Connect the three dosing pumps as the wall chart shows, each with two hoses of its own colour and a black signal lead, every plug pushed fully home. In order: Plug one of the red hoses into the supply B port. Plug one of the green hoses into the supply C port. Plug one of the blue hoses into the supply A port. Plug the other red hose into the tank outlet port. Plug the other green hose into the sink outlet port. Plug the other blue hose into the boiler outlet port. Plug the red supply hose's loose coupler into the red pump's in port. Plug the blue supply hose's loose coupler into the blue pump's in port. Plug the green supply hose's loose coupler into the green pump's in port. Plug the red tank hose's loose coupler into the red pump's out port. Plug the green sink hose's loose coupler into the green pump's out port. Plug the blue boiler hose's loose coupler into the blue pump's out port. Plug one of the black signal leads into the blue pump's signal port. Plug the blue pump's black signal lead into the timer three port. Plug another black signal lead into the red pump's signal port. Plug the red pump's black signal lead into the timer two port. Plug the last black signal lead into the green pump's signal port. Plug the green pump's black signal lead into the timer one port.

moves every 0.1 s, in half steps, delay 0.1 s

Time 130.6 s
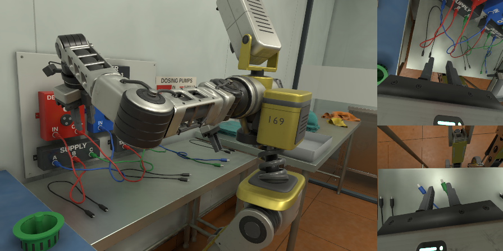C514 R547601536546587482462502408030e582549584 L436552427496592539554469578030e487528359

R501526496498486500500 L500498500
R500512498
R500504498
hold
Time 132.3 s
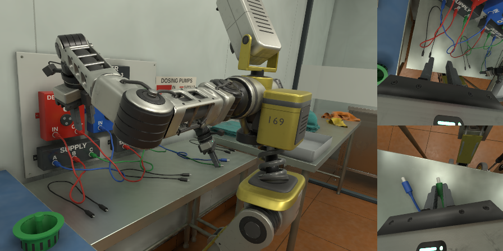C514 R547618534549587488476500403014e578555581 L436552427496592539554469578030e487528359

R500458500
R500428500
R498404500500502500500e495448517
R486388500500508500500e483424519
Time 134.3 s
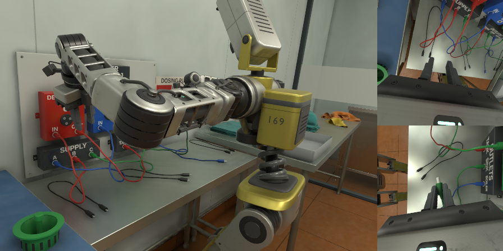C514 R495570532474587458415500552014e574531586 L436552427496592539554469578030e487528359

R452504516498590500500
R455508520498590500500
R455508522500592500500
R457508521500592500500
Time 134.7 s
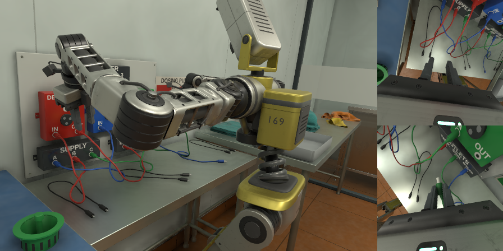C514 R484571536452587487474500597014e567527585 L436552427496592539554469578030e487528359

R455508522500590500500
R457510521500588500500e421492465
R461510519500582500500
R470506515500564502500
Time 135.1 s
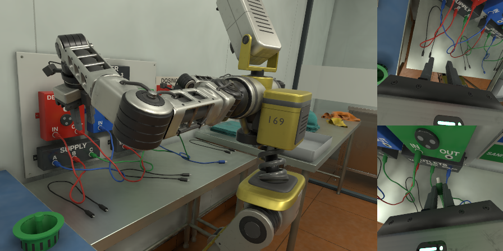C514 R475573540453587516532500595014e555527580 L436552427496592539554469578030e486529359

R481504509500542500500
R491502506500524500500
hold
R500500500500502500500
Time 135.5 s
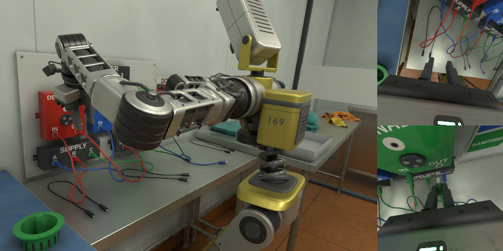C514 R471574543461587532563500578014e545527574 L436552427496592539554469578030e486529359

hold
hold
hold
hold
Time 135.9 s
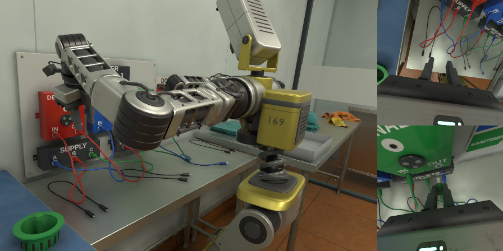C514 R471574543461587532563500577014e545527574 L436552427496592539554469578030e486529359

hold
hold
hold
hold
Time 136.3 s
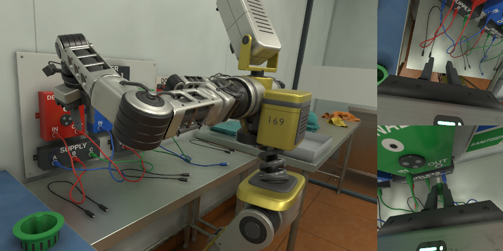C514 R471574543461587532563500577014e545527574 L436552427496592539554469578030e486529359

hold
hold
hold
hold
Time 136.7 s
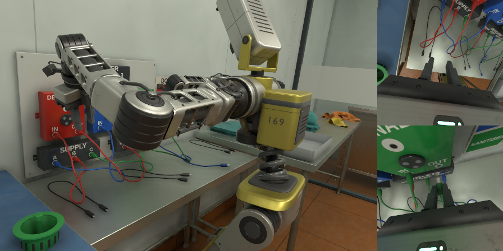C514 R471574543461587532563500577014e545527574 L436552427496592539554469578030e486529359

hold
hold
hold
hold
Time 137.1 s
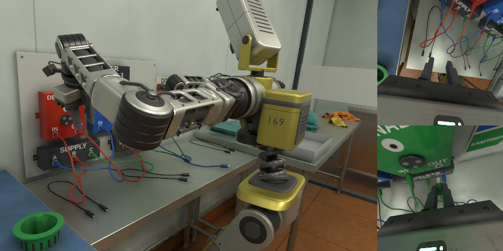C514 R471574543461587532563500577014e545527574 L436552427496592539554469578030e486529359

hold
hold
hold
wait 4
R492502515498500498500
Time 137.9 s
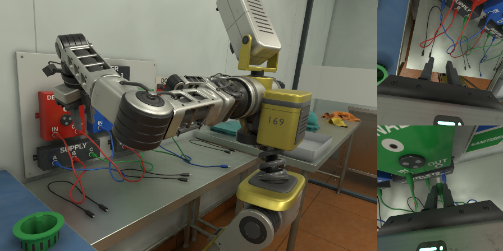C514 R471574543461587532563500577014e545527574 L436552427496592539554469578030e486529359

R485504529495500497500
R482502527
R485500519
R486500513
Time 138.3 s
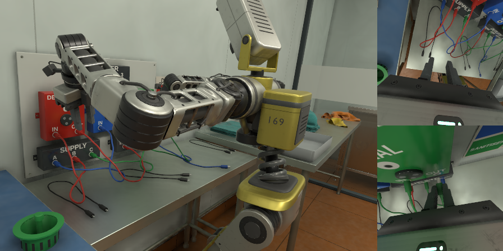C514 R468574548463588530563500577014e546527574 L436552427496592539554469578030e486529359

R484500513
R480500515
R477498518
R477498518
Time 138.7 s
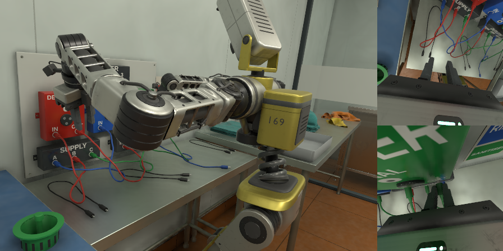C514 R465574550464589529563500578014e545528573 L436552427496592539554469578030e486529359

R479496518
R489498510
R500498500e503492504
R502498498
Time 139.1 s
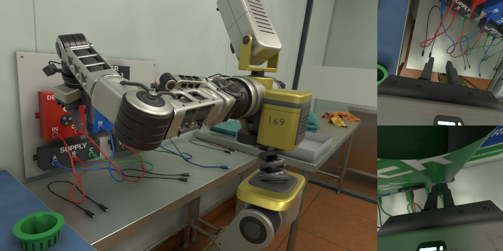C514 R464574551463588530563500577014e545527573 L436552427496592539554469578030e486529359

hold
hold
R502498498500500500500
R502498498500500500516
hold
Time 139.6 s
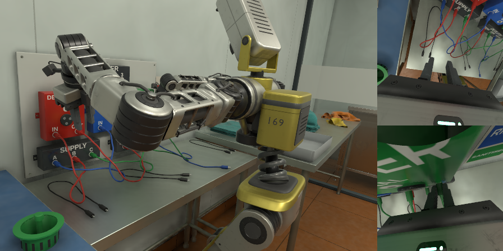C514 R464575551463588530563500577017e545527573 L436552427496592539554469578030e486529359

hold
hold
R502498500
R511482492
R521462482500494500500
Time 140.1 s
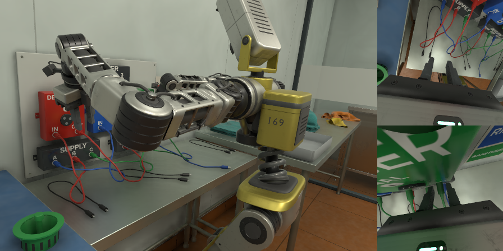C514 R464574550463588530563500577030e545526574 L436552427496592539554469578030e486529359

R537448467500474500500
R547446456500452500500
R547466452500432500500
R545490452500418500500
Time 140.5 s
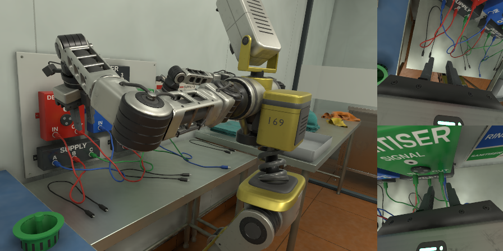C514 R473563542456588520542500591030e553523579 L436552427496592539554469578030e486529359

R545506454500414500500e560510530
R547510456500412500500
R552510459500414500500
R558512460500414500500
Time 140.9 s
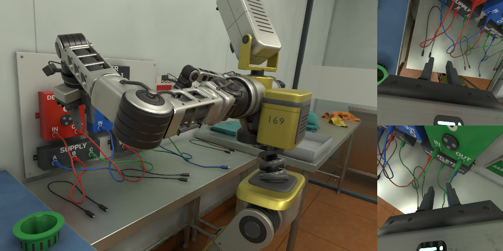C514 R481564534452587494487500599030e563525583 L436552427496592539554469578030e487528359

R562510461500416500500
R565510465500416500500
R570512470500418500500
R573510474500418500500
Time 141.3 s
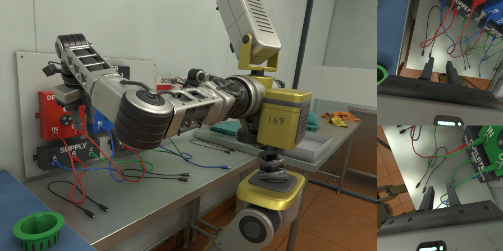C514 R496566525467587464425500567030e573530586 L436552427496592539554469578030e487528359

R576510479500418500500
R576510483500418500500e511508502
R577512489500418498500e504506501
R578510493500418498500e500510500
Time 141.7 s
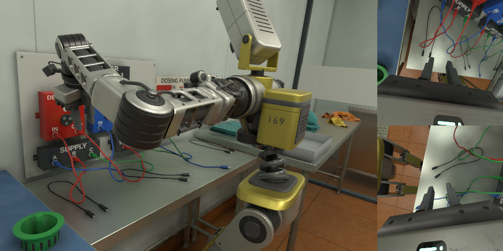C514 R511568521490587452402499519030e575532587 L436552427496592539554469578030e487528359

R577510499500420500500e498510498
R578510503500420500500e498508500
R577510509500418498500e489504498
R575510514500416498500
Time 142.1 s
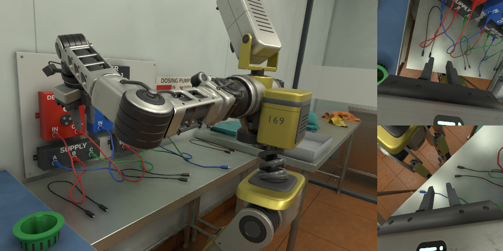C514 R528570520519587455408499460030e575534586 L436552427496592539554469578030e487528359

R572510518500416500500
R569512523500416500500e489494498
R561518526500416498500e488470500
R555530527500418498500e488454502
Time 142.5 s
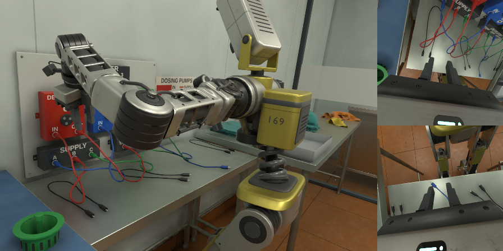C514 R546573525544587478457500410030e573532586 L436552427496592539554469578030e487528359

R545560525500432500500e489478498
R532590521500448500500e489512496
R516610511500470500500e489540494
R505614503e490552491
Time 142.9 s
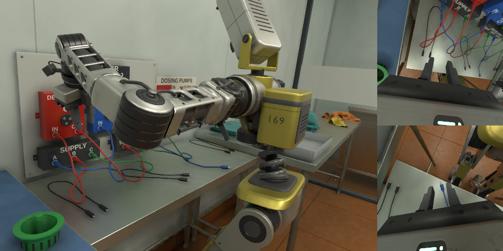C514 R554589529550586501502500400030e570533585 L436552427496592539554469578030e487529359

R500592500
R500562500500500502500
R500532500
R500514500
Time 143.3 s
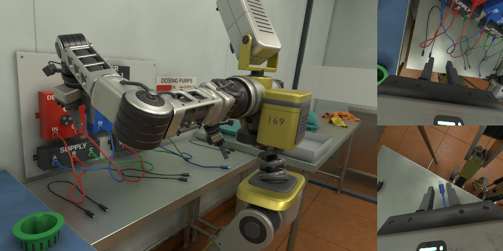C514 R555606530550586502504500400030e569541584 L436552427496592539554469578030e486528359

hold
hold
R498500500
hold
R500504500
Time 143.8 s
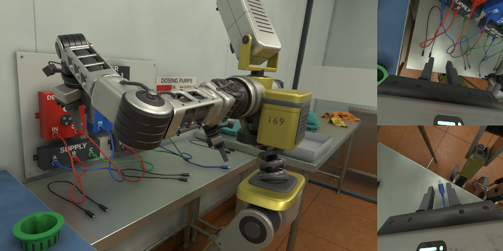C514 R554607530550587502504500400030e569541584 L436552427496592539554469578030e486528359

R500524500500502500500
R500546500
R502546500500502500500
R500536500
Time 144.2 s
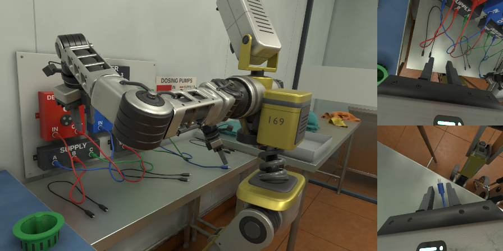C514 R554614530550587501503500400030e569545583 L436552427496592539554469578030e486528359

R500522500
R500510498500500500470
hold
hold
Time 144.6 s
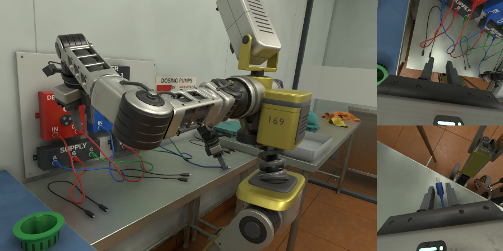C514 R555618529550587501502500400014e569546582 L436552427496592539554469578030e486528359

hold
R500498502
R500480502
R500456500
R500426498
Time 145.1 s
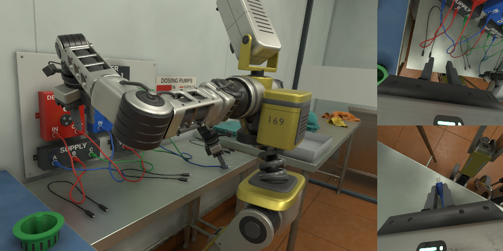C514 R555615530550587501502500400014e570544583 L436552427496592539554469578030e486529359

R498402498500502500500
R483386497500506500500e491440506
R464384492502512498500e474436500
R432408483506524497500
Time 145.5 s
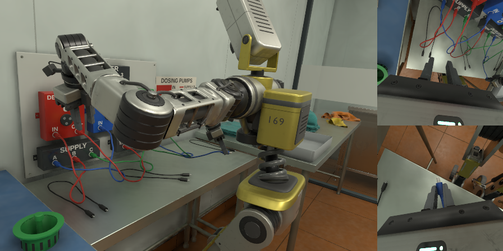C514 R553596529549587500500500400014e570536585 L436552427496592539554469578030e486528359

R404438474508534497500
R389460470508538497500
R385472469508540499500
R385478469508544499500e431484461
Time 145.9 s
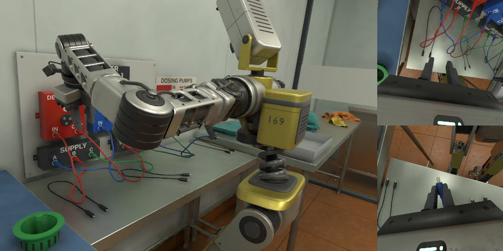C514 R534581525550586494478505403014e556528580 L436552427496592539554469578030e487528359

R388478470506548499500e438486458
R395480469506554499500e449490462
R405482467506564497500e462490468
R415486468506574497500e474494478
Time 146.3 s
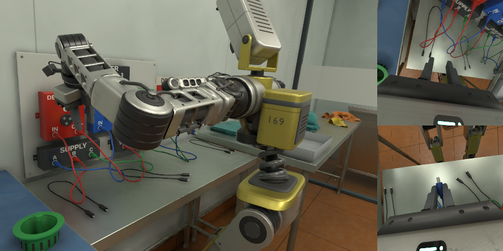C514 R511576518547586480446511417014e542525572 L436552427496592539554469578030e487528359

R424488470506578497500e490494489
R430488471503582495500e497490496
R432488469501584496500
R434486469501584496500
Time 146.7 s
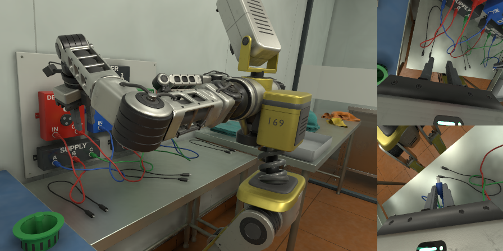C514 R492572510530585457407517468014e539523568 L436552427496592539554469578030e486529359

R434488471501582496500
R435490472499584496500e505482503
R435492476497586496500e505476503
R437494486497588496500e507472503
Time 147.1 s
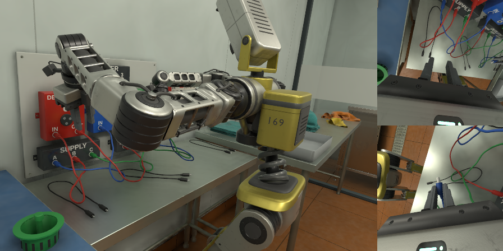C514 R477570504502585447406520529014e539520568 L436552427496592539554469578030e487528359

R440500494497588496500
R443504501498590498500
R445506509498590498500
R449506511498586498500e489438473
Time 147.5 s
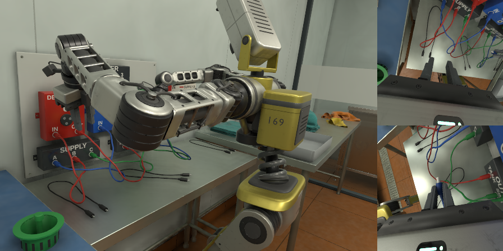C514 R464570503470584455444523580014e540512567 L436552427496592539554469578030e486529359

R451508510498584498500e480418451
R451508512498584498500e472418432
R452508514498584500500
R452508514498584500500
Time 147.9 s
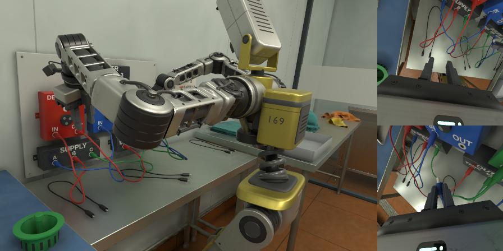C514 R455572505451584476494524597014e536500558 L436552427496592539554469578030e487528359

R452508514498586500500
R459506511498574500500
R473504507498552502500e474512456
R485502505498530500500e483522485
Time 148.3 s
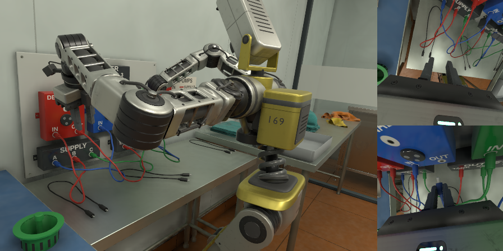C514 R444573508446584509553526581014e526496539 L436552427496592539554469578030e487528359

R492502503500516500500e492520499
hold
hold
hold
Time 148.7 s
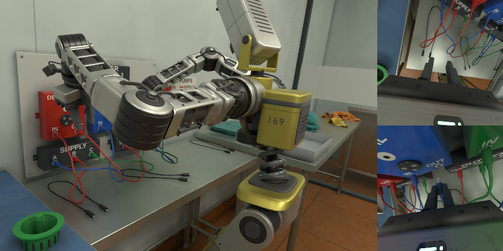C514 R443574509447584515561526575014e525498539 L436552427496592539554469578030e486529359

hold
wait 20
R492502515498500498500
R487502529
R484502527
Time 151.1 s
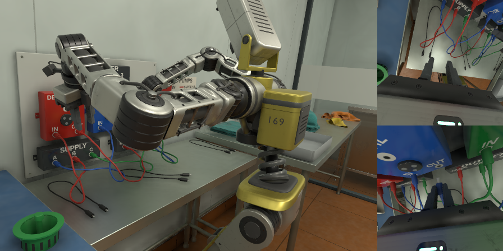C514 R442574510447584514561526575014e525499540 L436552427496592539554469578030e486529359

R485502517
R486500513
R484500513
R480500515
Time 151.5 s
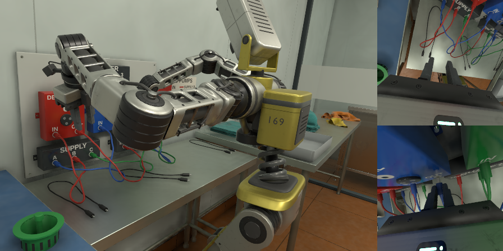C514 R438574515448584514561526575014e525502542 L436552427496592539554469578030e486529359

R477498520
R475498520
R477496518
R488498510
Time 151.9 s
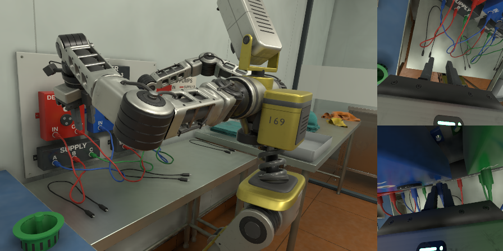C514 R436574517449585513562526574014e524505542 L436552427496592539554469578030e487529359

R500498500
R502498500
hold
hold
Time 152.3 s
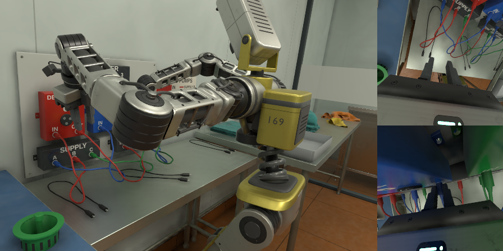C514 R436574517448584513561526575014e524504542 L436552427496592539554469578030e486529359

R502498500500500500516
hold
hold
hold
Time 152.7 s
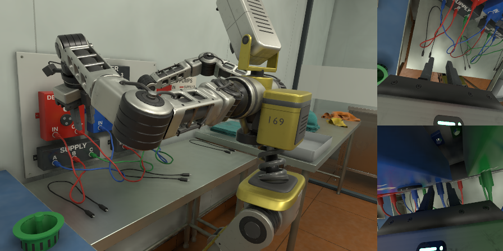C514 R436574517448584513561526575030e524504542 L436552427496592539554469578030e486529359

R502498500 L500500502500498500500
R515482495e508476501 L502504510498484500500
R536460494500498500500e522454510 L503508520496466501500
R565442501500494498500 L510512533493444497500
R593438513497492496500 L513516542493426493500
